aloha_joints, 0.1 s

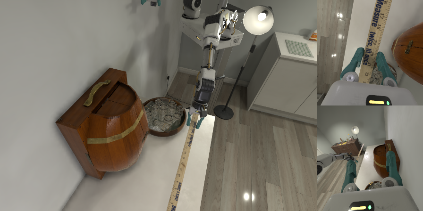R joints -8 5 7 121 -61 -46 -135, 494 64 756, 58 81 -11, 81 -58 0, 72. L joints 32 73 -23 56 -141 -32 -18, 511 601 378, 31 26 -91, 71 -70 4, 27. Torso joints 995. Camera 908 997 1035, -33 -62 -71, -90 43 3
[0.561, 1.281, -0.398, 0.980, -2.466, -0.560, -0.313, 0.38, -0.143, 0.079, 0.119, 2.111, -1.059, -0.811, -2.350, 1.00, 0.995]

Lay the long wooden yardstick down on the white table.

[0.553, 1.395, -0.420, 0.912, -2.459, -0.509, -0.299, 0.00, -0.142, 0.079, 0.119, 2.112, -1.059, -0.813, -2.351, 1.00, 0.995]
